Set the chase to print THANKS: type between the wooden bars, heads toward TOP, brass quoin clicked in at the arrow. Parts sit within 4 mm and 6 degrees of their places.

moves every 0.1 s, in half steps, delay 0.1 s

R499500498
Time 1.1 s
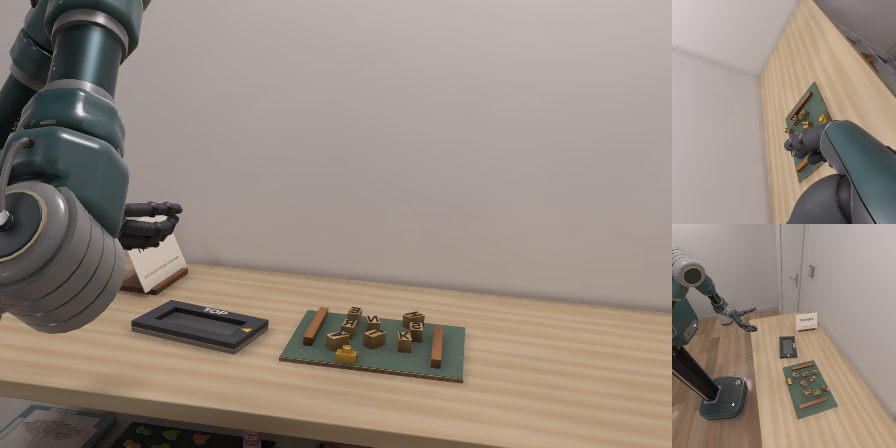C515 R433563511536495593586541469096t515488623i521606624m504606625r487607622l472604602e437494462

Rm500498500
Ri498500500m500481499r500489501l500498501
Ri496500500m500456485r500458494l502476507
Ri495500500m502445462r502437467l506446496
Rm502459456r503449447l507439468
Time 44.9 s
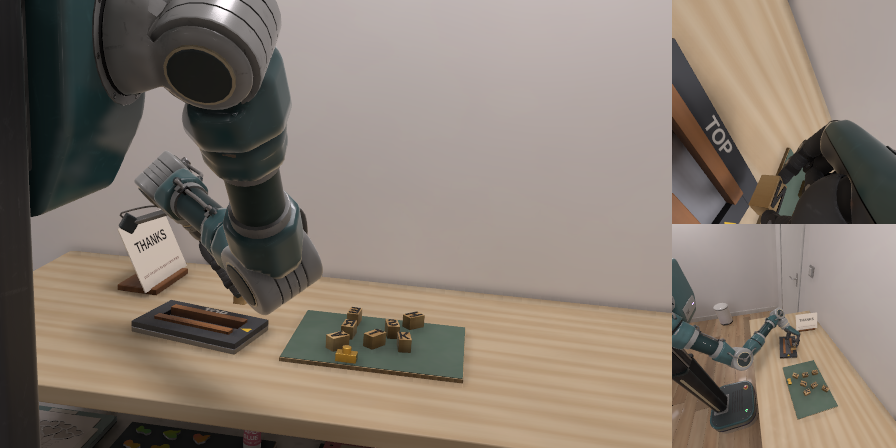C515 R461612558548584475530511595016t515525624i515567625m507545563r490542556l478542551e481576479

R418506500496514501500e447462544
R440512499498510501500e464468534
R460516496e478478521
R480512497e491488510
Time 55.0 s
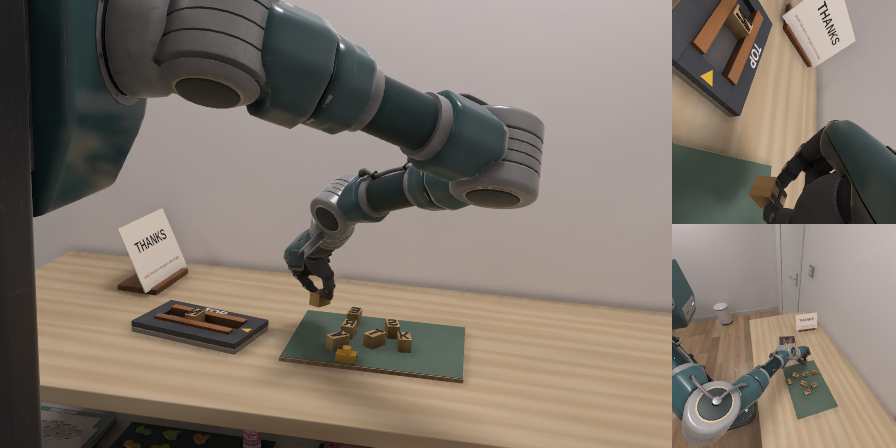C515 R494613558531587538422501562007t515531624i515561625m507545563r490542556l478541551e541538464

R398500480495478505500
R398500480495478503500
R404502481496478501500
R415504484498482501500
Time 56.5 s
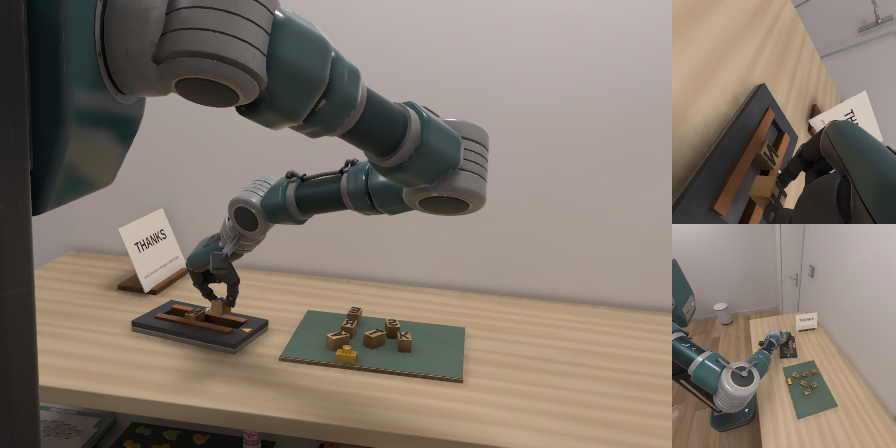C515 R456616552517590539408500539008t515531624i515561625m507545563r490543556l478541551e530543477

hold
R499500498
hold
hold
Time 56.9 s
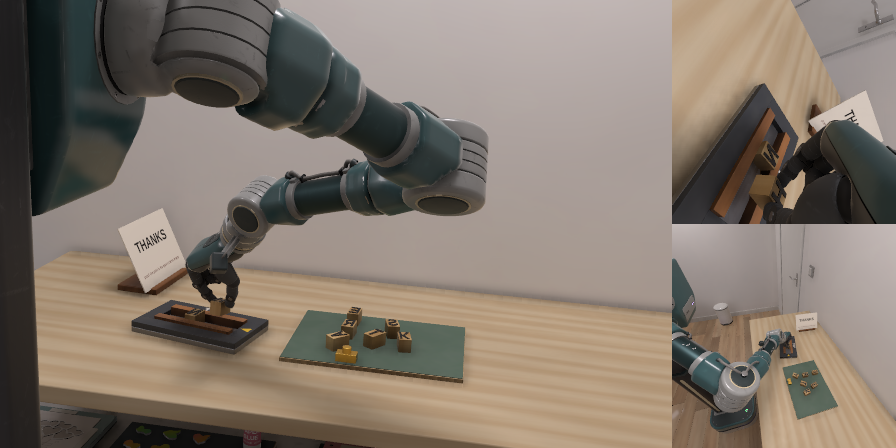C515 R456616552517590539408500539007t516531624i516561625m507545563r490543556l478541551e530543477

R496502499501498502500
R496504501501496502500
R496510501
R496512501
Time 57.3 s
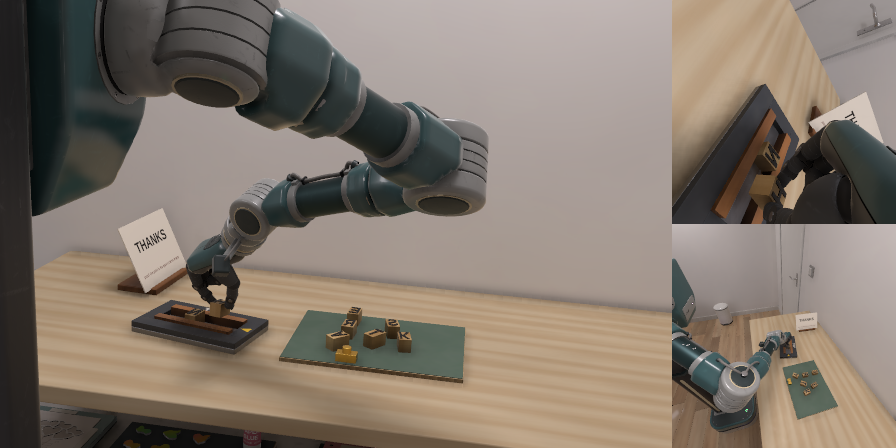C515 R456617552515590540407499538007t516531624i516561625m507545563r490543556l478541551e530543477

R497516497
R499512498
R500508500
R499502504502500500500
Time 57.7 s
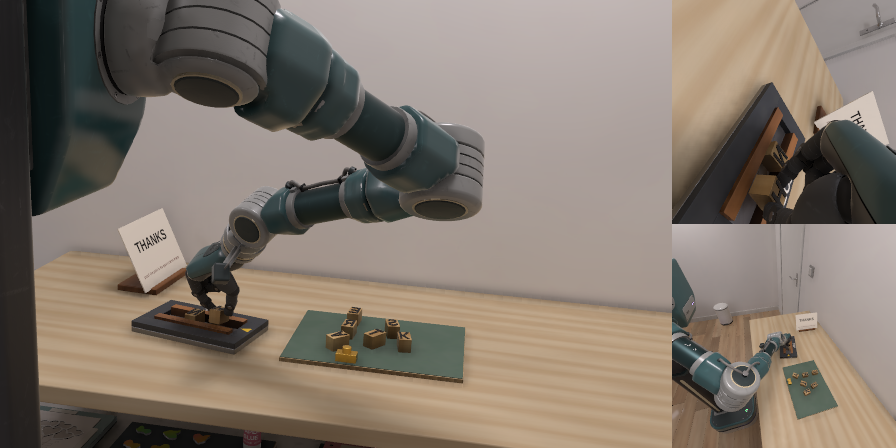C515 R456620552515590540407499538007t516531624i516561625m507545563r490543556l478541551e529545477

R498504500509500496500
R495508495517500492500
R496518491518500492500
R496520493516500494500
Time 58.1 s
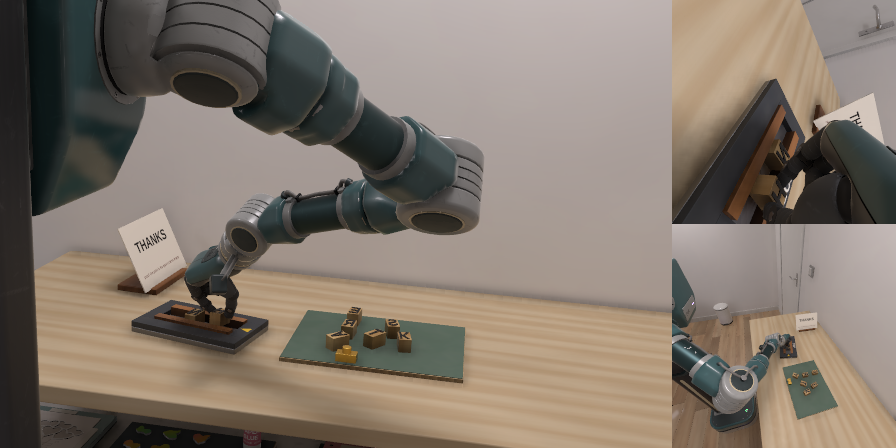C515 R456621552518587547407499538007t516531624i516561625m507545563r490543556l478541551e529548475

R497514495
R497504497
hold
hold
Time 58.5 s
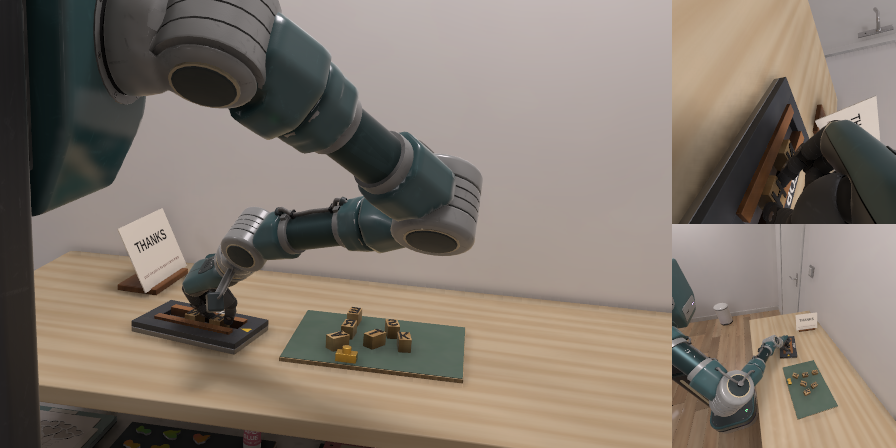C515 R456623552520584551407499537007t516531624i516561625m507545563r490543556l478541551e528553471

Rt500506499i500494499
Rt500501500i500499500
Rt500499500i500501500
Rt500498500i500501500
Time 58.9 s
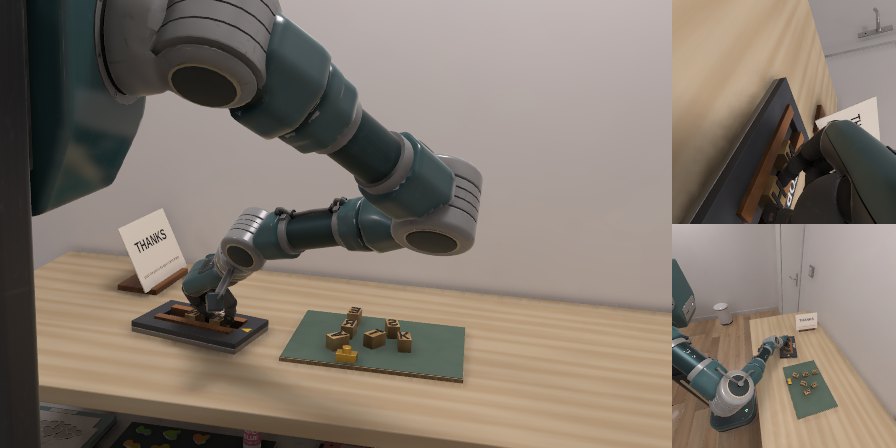C515 R456623552520584551407499537009t516530624i516563626m507545563r490543556l478541551e528553471

Rt500498500i500502500
Rt500497500i500503500
hold
Rt500499500i500503500m500500502r500499502l501498502
Rm500498507r500498506l500498505
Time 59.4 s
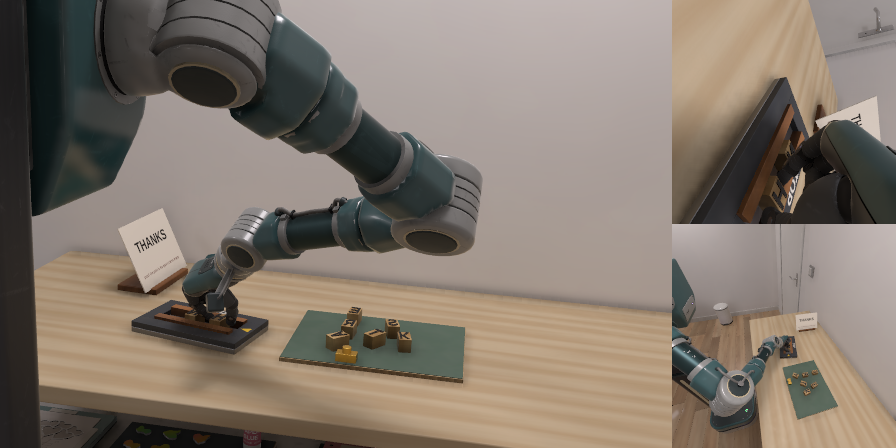C515 R456624552520584551407499537014t515527624i516566626m507545563r490543556l478541551e528553471

Rm500499508r500498504l500499504
Rt500499500m500499506r500498506l500501504
Ri499500499m500500505r500499505l501500504
R498490500m500500502r500499505l501499504
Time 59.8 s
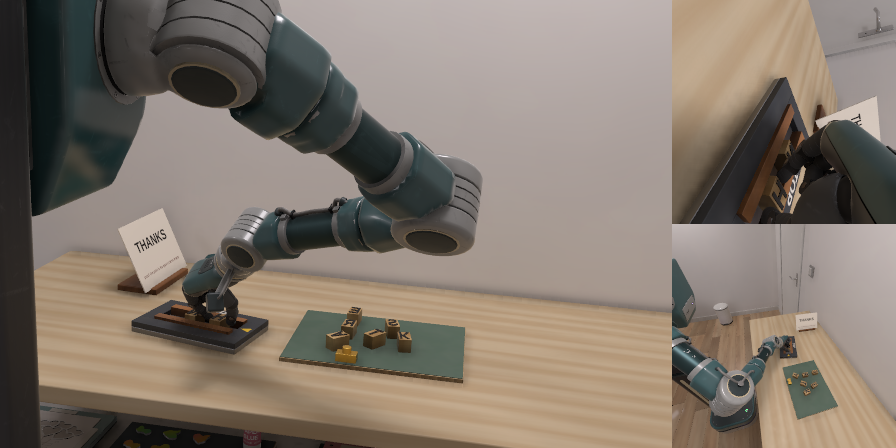C515 R456624552520584551407499537014t515527624i516567626m507543571r490540562l478540556e528553471

R499472498m500500502r500500502
R513458499500498500500m500500502r500500501
R537454499500494500500
R564462500500488500500
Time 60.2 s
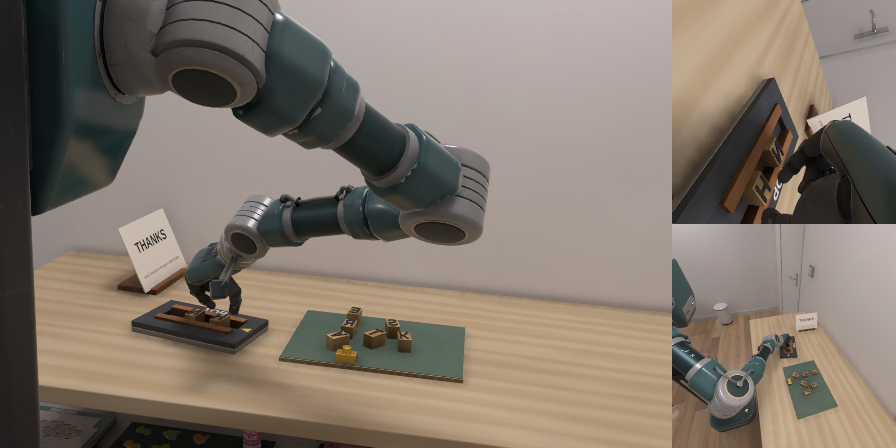C515 R458617552519584551407499536014t515526624i515568625m507543574r490540566l479539559e530550471

R584478501498484500500
R582488502498484500500
R563494504500488500500
R543498501500490500500
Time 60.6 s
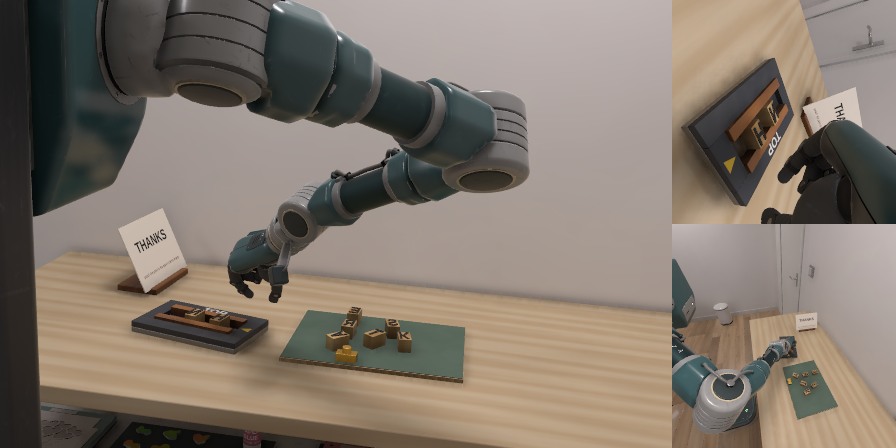C515 R474613552514584553404499527014t515526624i515568625m507543574r490540566l479539559e539534470

R535500499499492498500
R533500498499492498500
R539500500500492500500e467390566
R555496504500490498500e462400558
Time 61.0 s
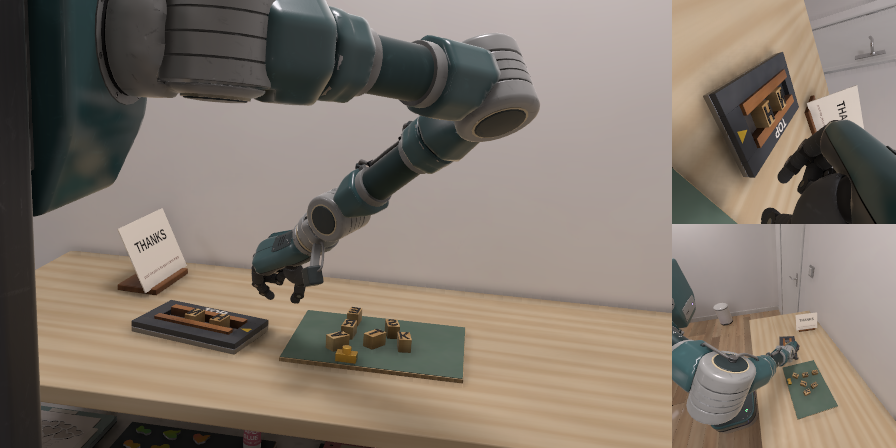C515 R482613553510584554402499520014t515526624i515568625m507543574r490540566l479539559e540520475

R564496502499490498500e481440524
R567498497498486500500e503482497
R582502496498484500500
R595502500499482498500
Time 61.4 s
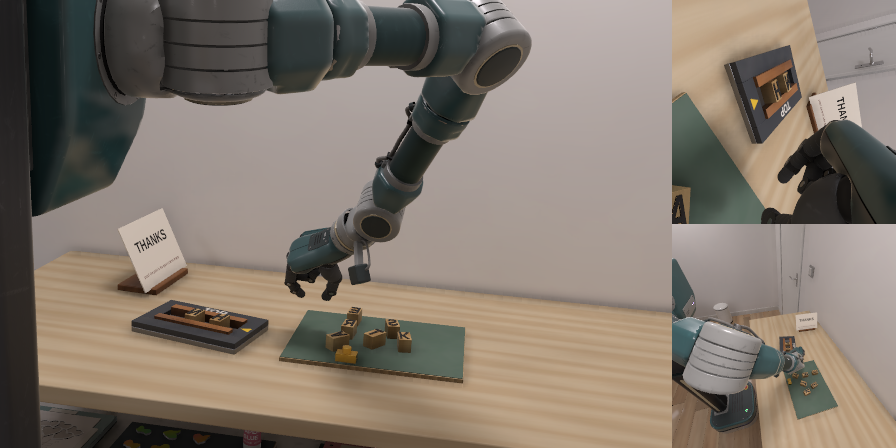C515 R493612554506583555401499513014t515526624i515568625m507543574r490540566l479539559e536506481

R598502503499480498500e514520485
R597502502499480498500
R586500501498484500500
R572502502498488500500
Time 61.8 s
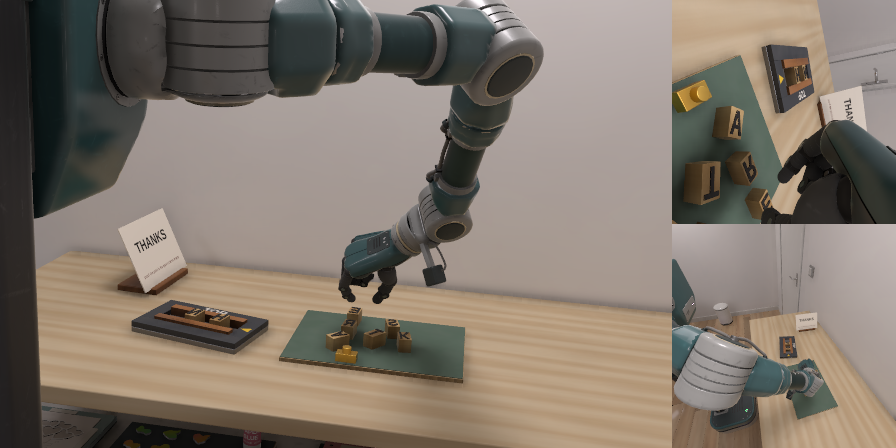C515 R517613554498584554400500497014t515526624i515568625m507543574r490540566l479539559e539509478

R553508501499492498500e509550482
R535510501e512552476
R521506497
hold
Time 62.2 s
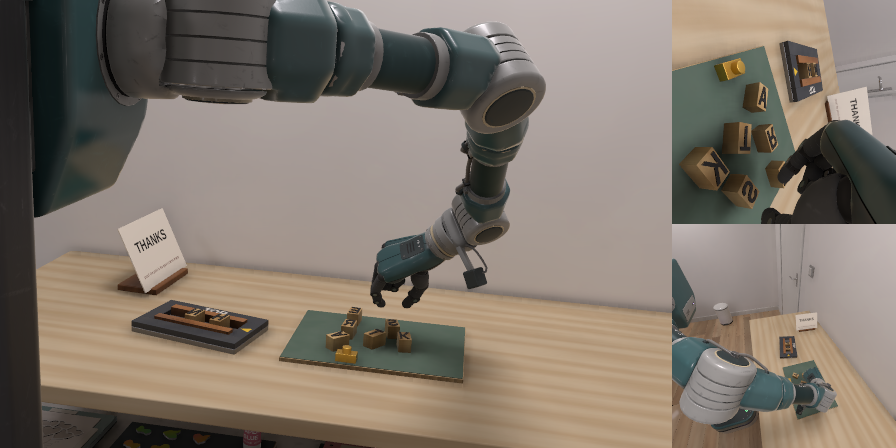C515 R527615554496585553400500492014t515526624i515568625m507543574r490540566l479539559e540517475

hold
R496498499
R497502497
R495514497
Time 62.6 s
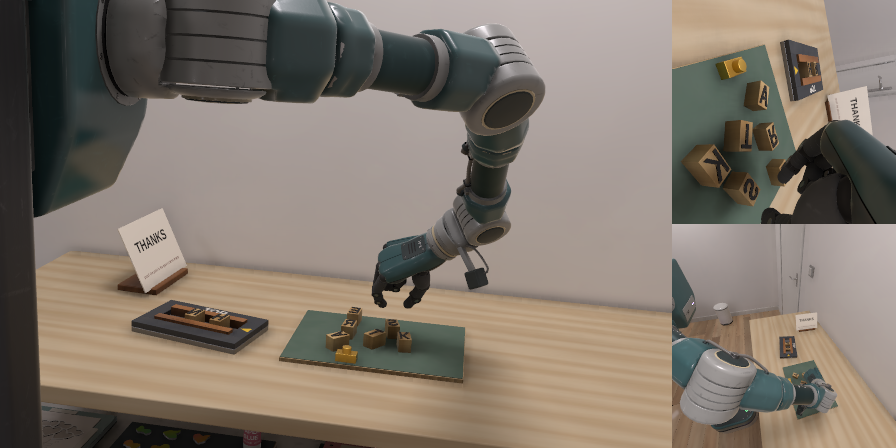C515 R527615555496584553400501492014t515526624i515568625m507543574r490540566l479539559e540517475

R492528498e494538500
R492532500e494550499
R497530497
R497522497502500500500
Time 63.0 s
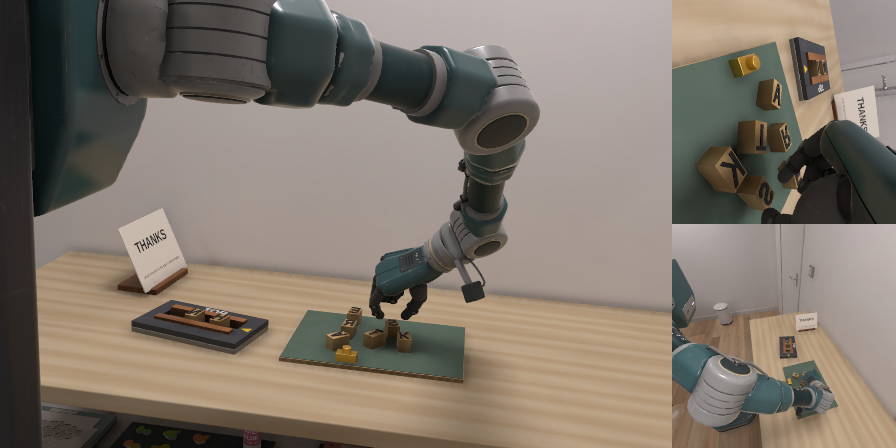C515 R527621555496585553400501493014t515526624i515568625m507543574r490540566l479539559e539523475

R496514499
R496506499
hold
hold
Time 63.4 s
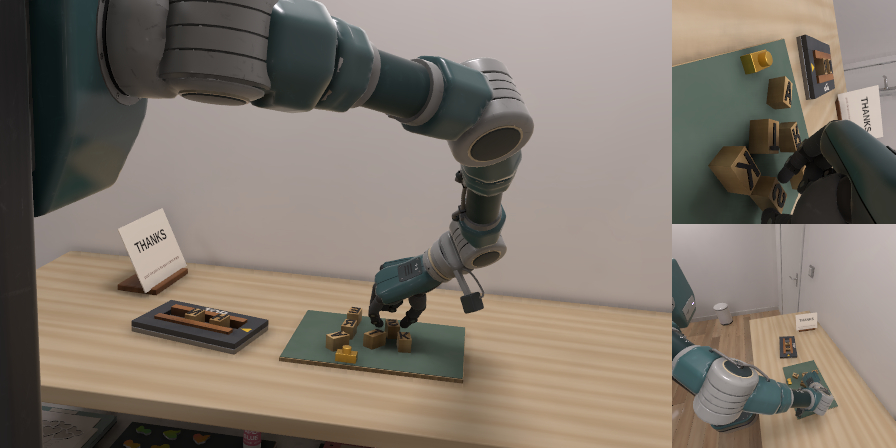C515 R527624555496584554400500492014t515526624i515568625m507543574r490540566l479539559e538526475

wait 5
Rt500503500i500498500
Rt499504500i500496500
hold
Rt500504500i501496500
Rt500504500i500496500
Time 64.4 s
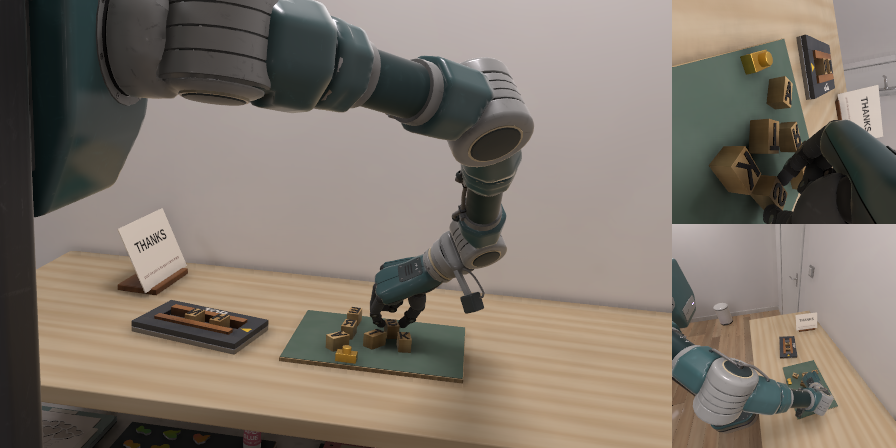C515 R527624555496584554400500492010t515529624i515565625m507543574r490540566l479539559e538526475

Ri500496500
Rt500502499i500498499m499500499
Rt501506498i501494498m500500498r500500498l500500498
R499498498t502511497i502490497m500500497r500500497
Rt501510497m500500497l501500497
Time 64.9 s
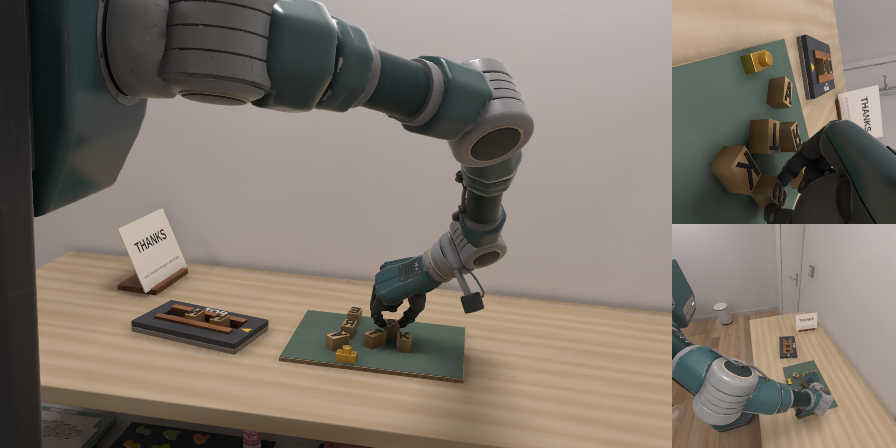C515 R527624555496584554400500492007t515531624i515563625m506543573r490540565l479539558e538526475

R497492497t501511497i502490497m500500497r500500497
R497474497m500500497r500500497l501501497
R490456498500502500500i501489497m500500497e516476486
R465448499498504500500m500500497r500500497l500500498e520472478
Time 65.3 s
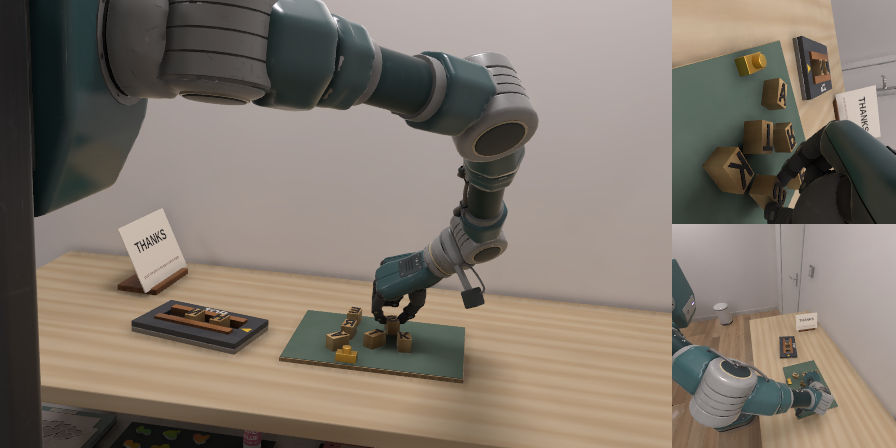C515 R527620555496584554400500493006t515532624i516562625m506543569r490540561l479539555e539525475

R435452502498506500500m500500497l500500498
R406468505498510500500m500500497r500501497l500500498
R389486507496514501500
R383496505494518500500m500500497l500501499
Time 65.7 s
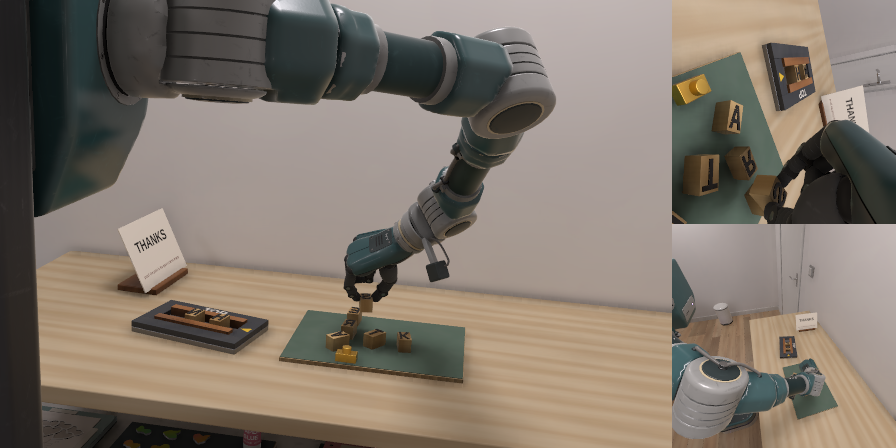C515 R512613555500585553400500499006t515532624i515562625m507544566r490540558l479540553e542518472

R383498505496518501500m500501498r499501499l500501499
R385496506496518501500
R385498506496518501500
R383496507496518501500m500501499r500501499l500501499
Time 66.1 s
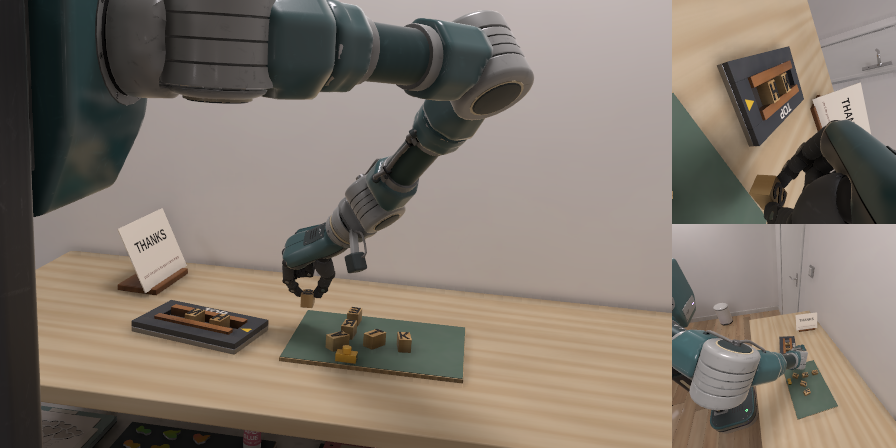C515 R488613557506587549401500512007t515532624i515562625m507544563r490541557l478541552e538514479

R383498505496518501500
R385498506496518501500
R385498506496518501500
R385498506496518501500
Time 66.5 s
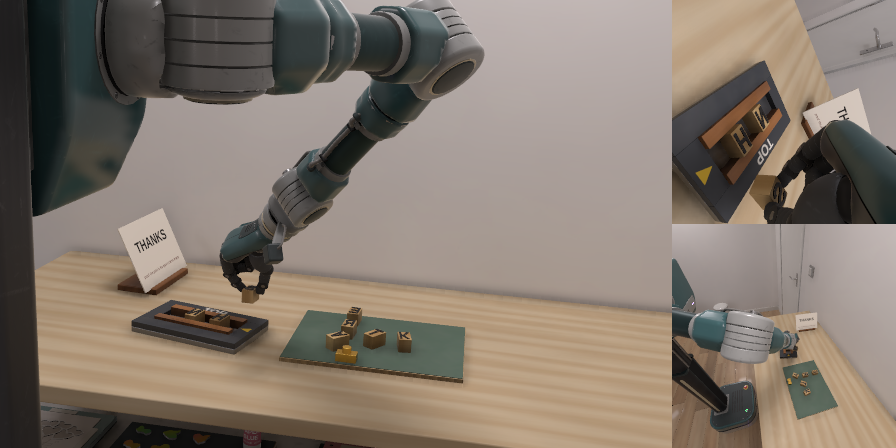C515 R465613559512589544403500525007t515532624i515562625m507545563r490542556l478542551e525510492

R385500506496516501500
R393502506498514501500
R408506505498512501500
R434512502
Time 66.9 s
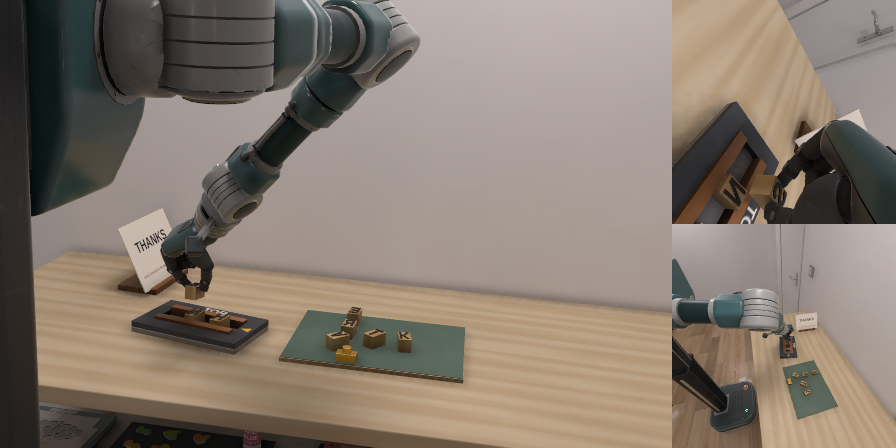C515 R442613560516590540407500536007t515532624i515562625m507545563r490542556l478542551e507508504

R456516501500502500500e470526511
R478510498e489524503
hold
R499500498
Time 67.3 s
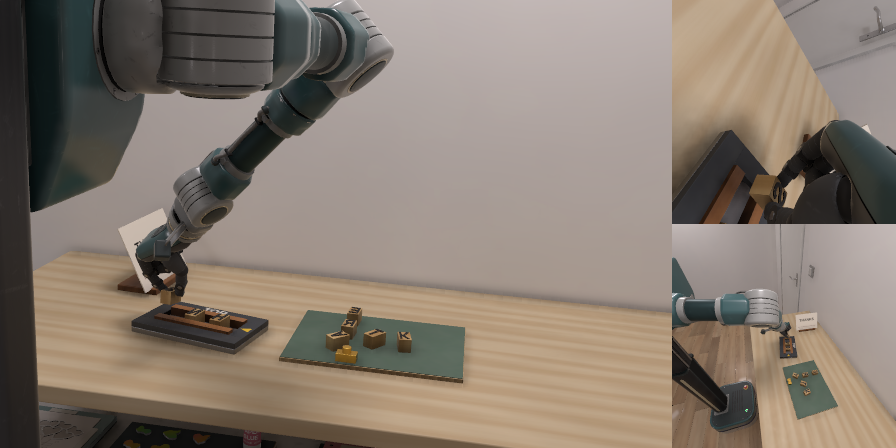C515 R434616561517591538408501538007t515532624i515562625m507545563r490542556l478542551e500512507

hold
R498502500
R498510500501502502500
R499518498
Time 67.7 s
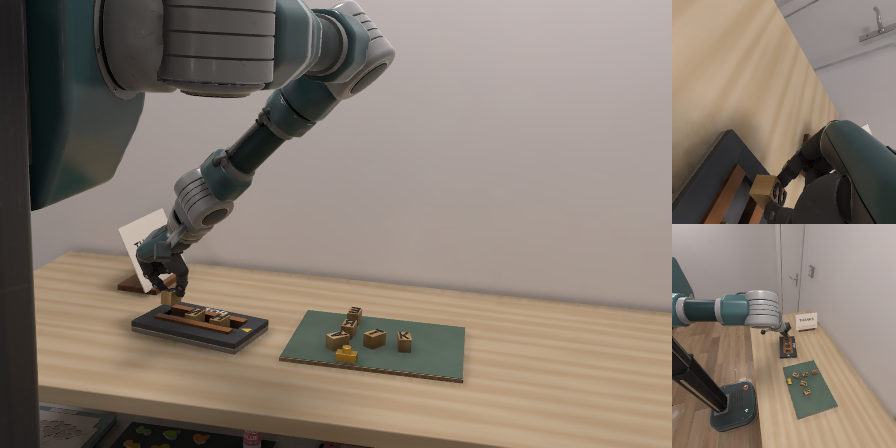C515 R434616561516591539408500538007t515532624i515562625m507545563r490542556l478542551e500512507

R499518498500502502500
R498514500
R498508501
R500502502502500499500
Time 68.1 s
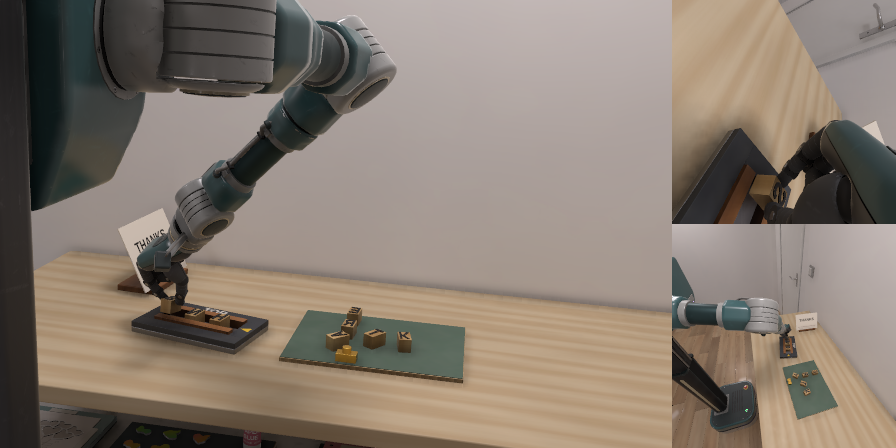C515 R434620561516591538408499539007t515532624i515562625m507545563r490542556l478542551e501517506

R498504500511500497500
R498510493518500492500
R496518491518500492500
R494520492514500495500
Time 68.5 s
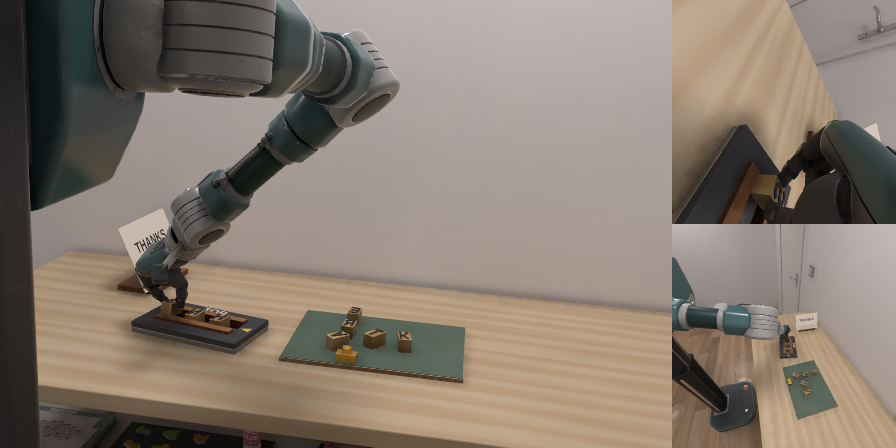C515 R435621561519587546408499539007t515532624i515562625m507545563r490542556l478542551e502521505

R497514497507500496500
hold
R499500498
hold
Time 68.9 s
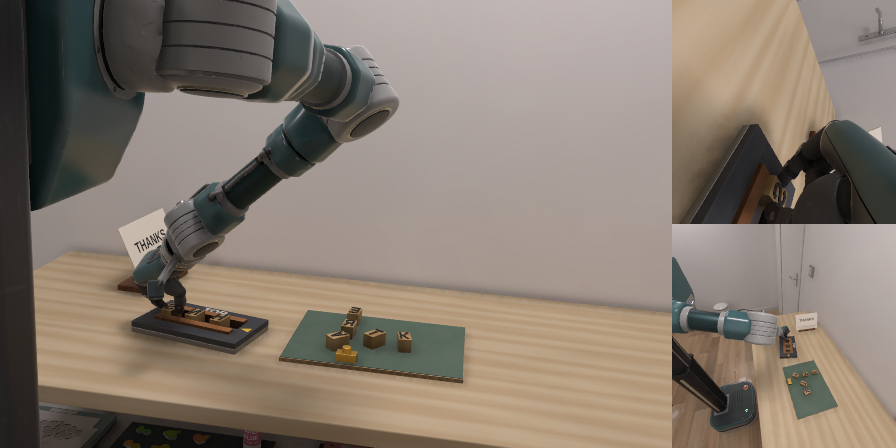C515 R434624561521584550408499539007t515532624i515562625m507545563r490542556l478542551e502526504

Rt500507498i501492498r500501500
Rt500502499i500498499r500501500
Rt500499500i500501500r500499500
Rt500499500i500501500r500499500
Rt500498500i500502500
Rt500497500i500502500
Ri500503500
Rm500499503r500499502l500499502
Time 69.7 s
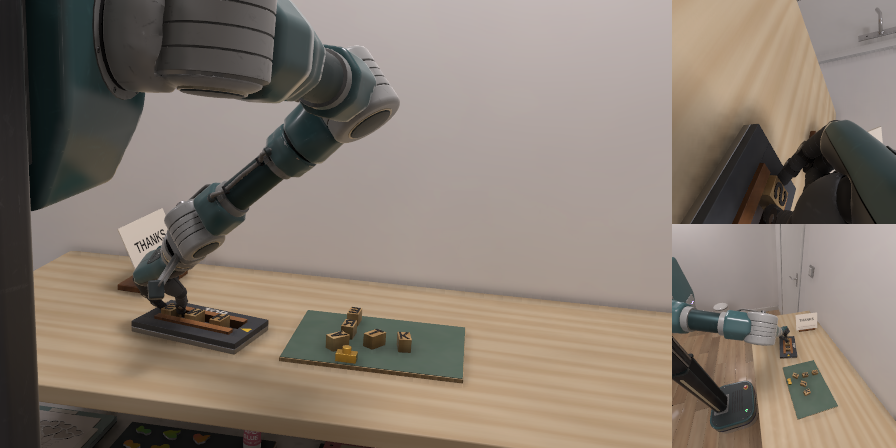C515 R434624560521584550408499539011t515529624i515565625m507545563r490542556l478542551e503526504

Rt501499500m500498507r500499504l500499503
Rm500498507l501498506
R496494499t500499500m500500506r500499506l500500504
R499476498l500500502
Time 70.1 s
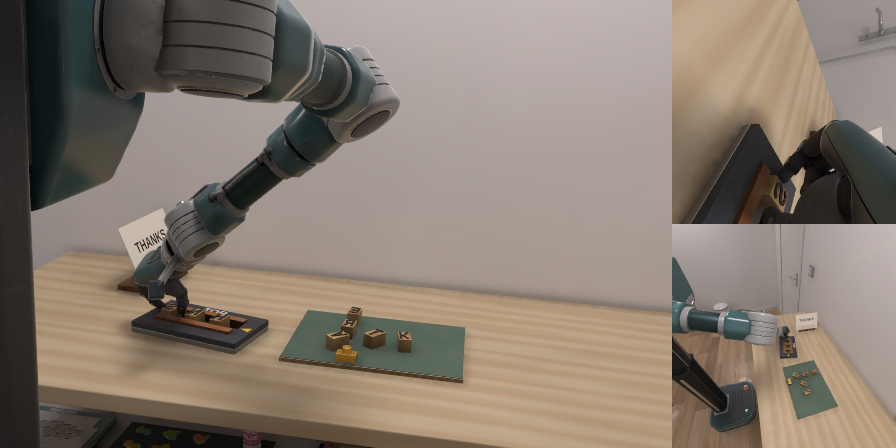C515 R434624560521584550408499539013t515527624i515567625m507543568r490541560l478540554e503526504

R505460495500498500500m499501503r500500504l500500502
R528452489500490500500r500500502
R552456482500480500500m500500502r500500502e559452478
R574468478500470500500m500500502l501500501e573462465
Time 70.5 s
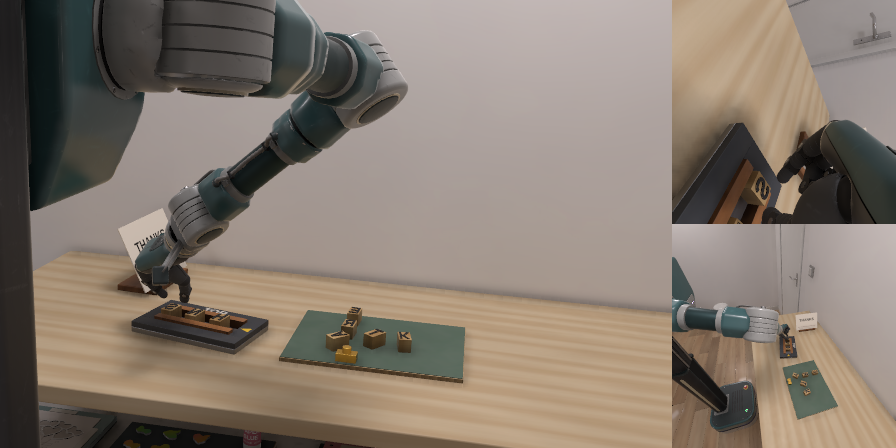C515 R436617560519584550407499536014t515527624i515568625m506544572r490540565l478540558e507520503

R581484475500464500500
R583496474499464498500m500500501l500500501
R583500474499462498500
R583500474498462500500l500499501
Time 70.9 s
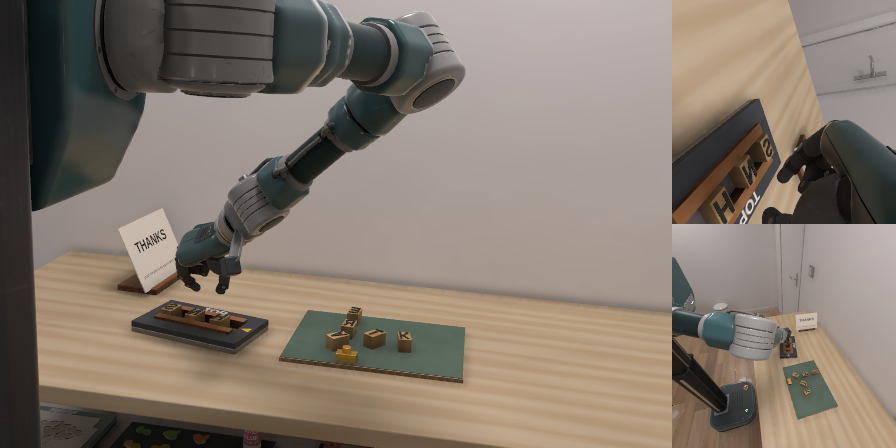C515 R453612555507584554401499514014t515527624i515568626m506544574r490540566l479540559e523514494

R583500474498462500500
R583500474498464500500
R583500476499464498500
R583500476499462498500
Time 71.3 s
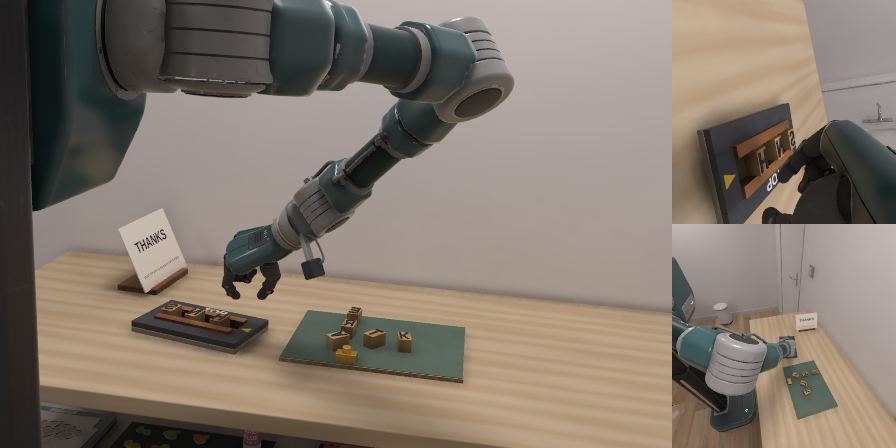C515 R468612550494584553401499489014t515527624i515568626m506544574r490540566l479539559e535516483

R583500476500462500500
R583500476500462500500
R581500475499464498500
R574502476499468498500
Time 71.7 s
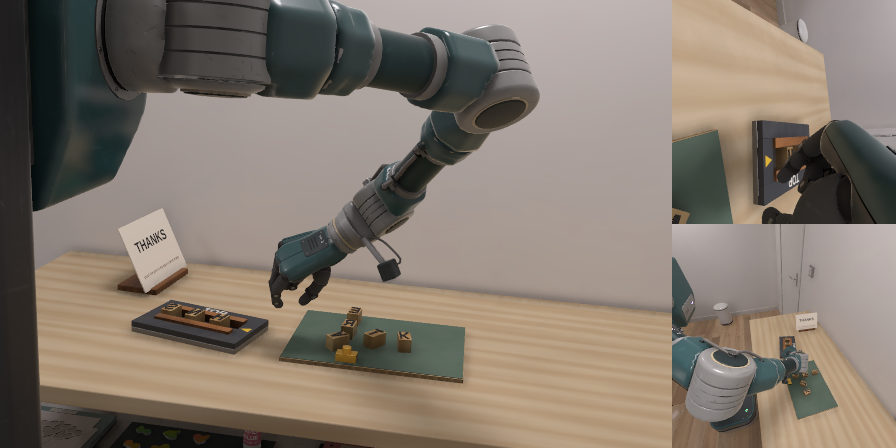C515 R485613545480584550407500463014t515527624i515568626m506544574r490540566l479539559e540517476

R567504480498474500500
R553508485498482500500
R536510489
R515508491500498498500
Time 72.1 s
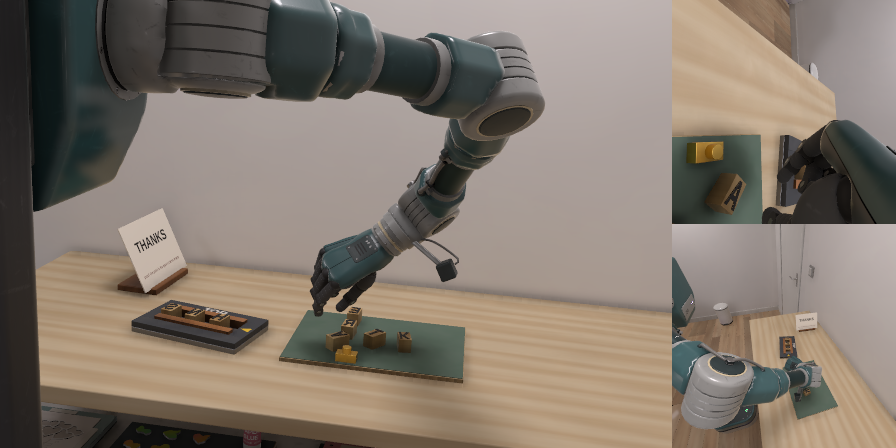C515 R502613540469584544418500443014t515527624i515568626m506544574r490540566l479539559e541519474

hold
hold
R498498500
Rt500498500i500501500
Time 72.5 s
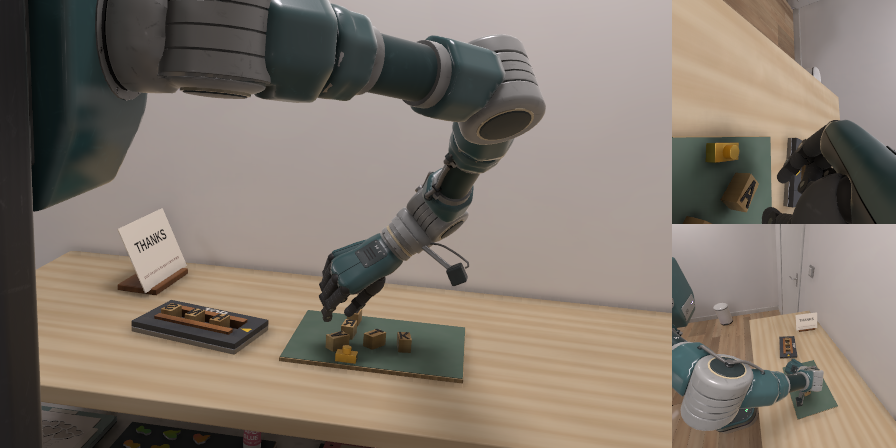C515 R504615539469585544419500442014t515527624i515568626m506544574r490540566l479539559e541520473

R499502498t500493500i500506500
R499506498t500493500i500507500
R499512498
R498516500
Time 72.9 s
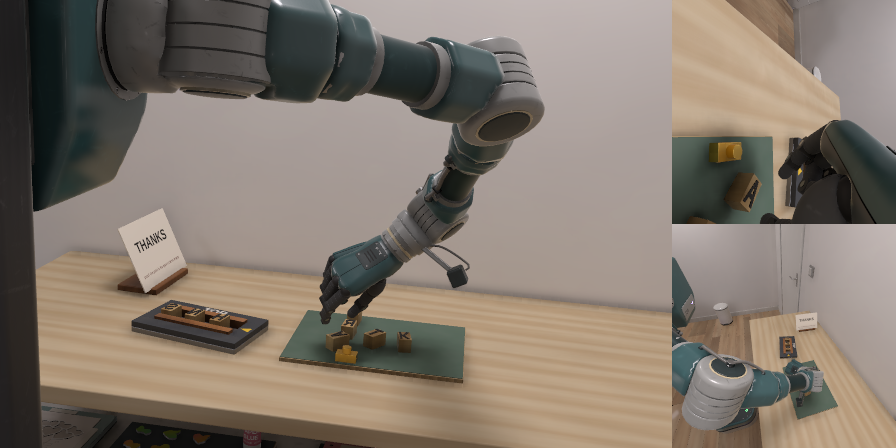C515 R505616539469585543419500442023t515521624i515573626m506544574r490540566l479539559e541520474

R498522500
R497526497
R499524498500500500500
R497520497
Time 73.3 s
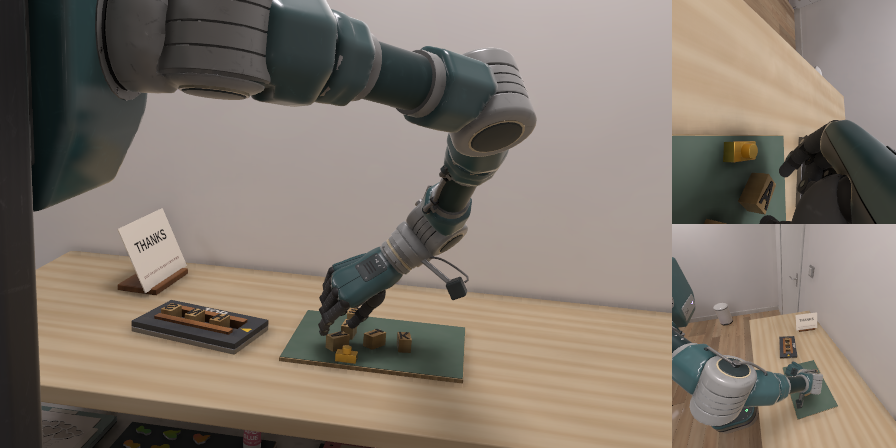C515 R505621539469585543419500442025t515520624i515575626m506544574r490540566l479539559e539524475

R498510500
R497504497
hold
hold
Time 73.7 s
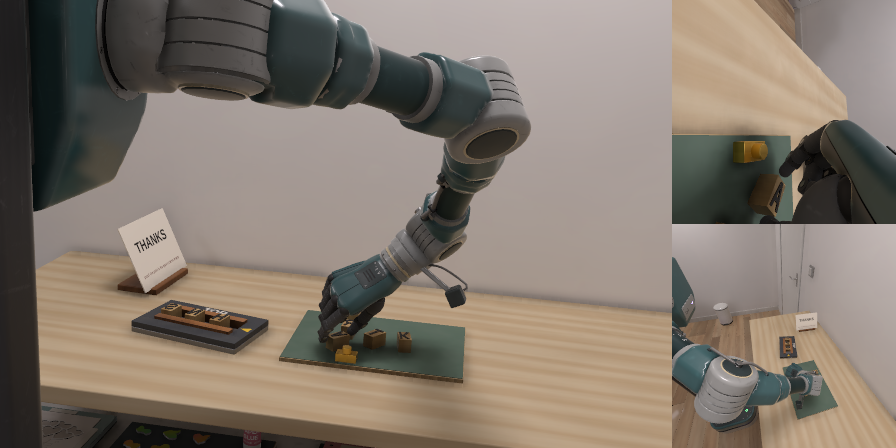C515 R504623539469585543419500442025t515520624i515575626m506544574r490540566l479539559e538526476

Ri499499500
R498498500t500505501i499495500
Ri500495500
Ri500494500
Rt500506500i500494500
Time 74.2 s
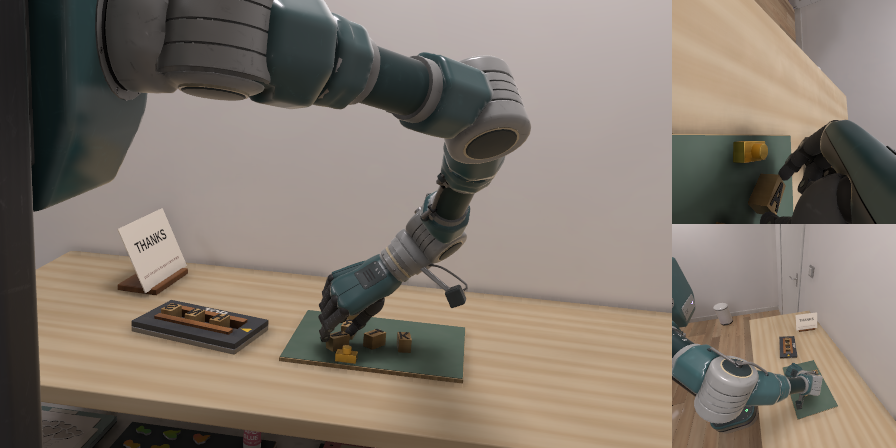C515 R504623539469585543419500442019t515524625i515571626m506544574r490540566l479539559e538526476

Rt500506500i500494500
Rt500504499i500496499
Rt501508498i502492498m500500498r500501498l500500499
Rt501512496i502488496m500500497r500500497l501500497
R499486498t501513497m500500497
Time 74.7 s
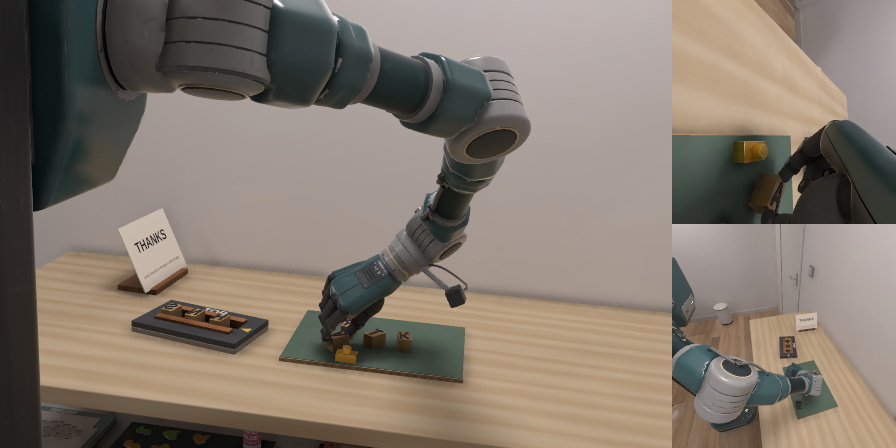C515 R504623539469585543419500442016t515525625i515568626m506544574r490540566l479539559e538526476

R499466498t501514497i501488497m500500497r500500497l501501497
R490456499500506500500m500500497r500500497l501501497
R474456504500516500500m500500497r500500497e516468487
R466468506500526498500t501513497i502487497m500500497r500500497l500500498e514468485
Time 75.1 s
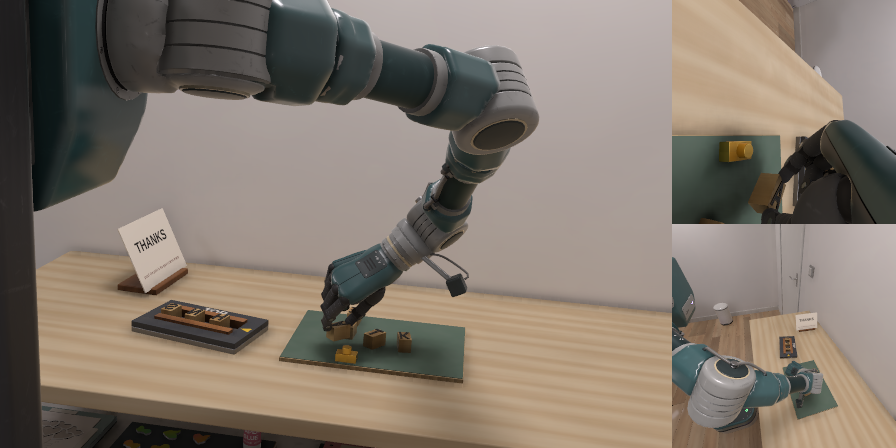C515 R505619539469585544418500442015t515526625i515568625m507544570r490540562l479539556e540522474

R464480505500534498500
R466492504500536498500t501512497m500500497r500501497l500500498
R470496503502538499500
R470496503502538499500m500500497l500501498
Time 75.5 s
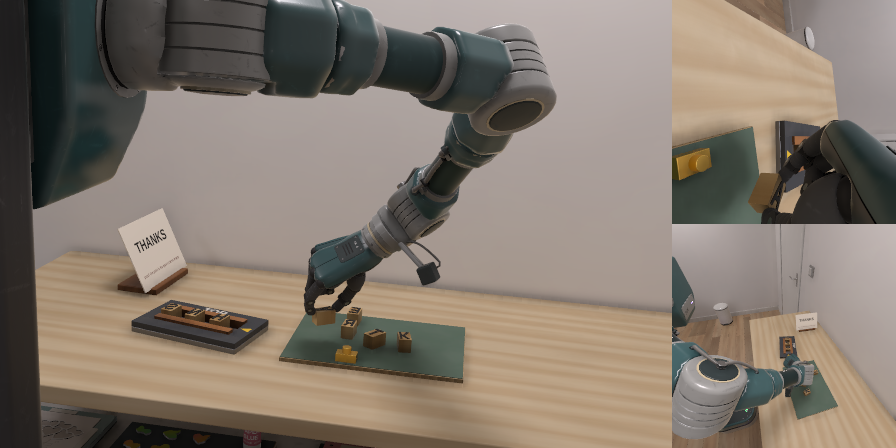C515 R498613541482585549407501463015t515526625i515568625m507544567r490540559l479540553e543517471

R470496505500538498500r499501499
R467496506500536498500
R467498506502536499500m500501499r499501499l500501499
R470498505502538499500
